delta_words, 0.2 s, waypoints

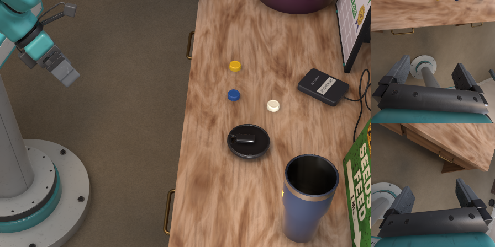R -275 864 934, 58 80 -15, 36 -42 -84, 92. L -93 814 1327, 19 91 -37, -35 -29 -89, 94. Camera 1837, -1 74 67, 100 2 0

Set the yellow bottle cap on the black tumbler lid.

R right 10 down 3 away 6 tipaway 0 close 32 L right 0
